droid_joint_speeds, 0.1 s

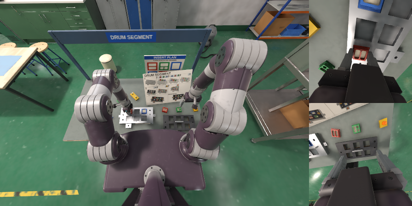R joints 12 20 18 123 0 18 -12, 353 -251 231, 0 0 -100, 0 -100 0, 94. L joints 4 41 49 82 0 8 -94, 395 214 46, 0 0 -100, -100 0 0, 45. Torso joints 886. Base. Camera 8 -2 884, 48 -1 -88, -2 -100 0

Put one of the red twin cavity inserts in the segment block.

[0.00, 0.00, 0.00, 0.00, 0.00, 0.00, 0.00, 0.00, 0.00, 0.00, 0.00, 0.00, 0.00, 0.00, 0.00, 0.44, 0.000, 0.000, 0.000, 0.00]
